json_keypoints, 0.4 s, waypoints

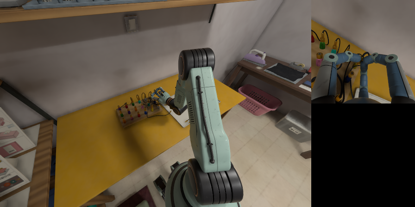R 546 -168 154, 98 13 -14, 12 -99 -4, 5, tips 0 -15 132, 7 5 130, -6 6 130. Base. Head -34 49. Camera 38 166 713, 55 -37 -75, -56 -83 0
{"arm": {"points": [427.8, -182.9, 170.5, 544.2, -155.4, 154.3, 547.2, -180.3, 153.2], "thumb": [0.0, -14.9, 132.0], "index": [6.6, 5.4, 130.4], "middle": [-5.9, 5.8, 129.7]}, "base": [0.0, 0.0, 0.000], "head": [-0.594, 0.852]}

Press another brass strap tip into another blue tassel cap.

{"arm": {"points": [427.9, -182.7, 170.8, 544.6, -158.1, 154.1, 546.9, -177.9, 153.1], "thumb": [0.0, -0.6, 120.9], "index": [1.6, -6.6, 121.4], "middle": [-3.9, -7.2, 123.8]}, "base": [0.0, 0.1, 0.000], "head": [-0.593, 0.851]}
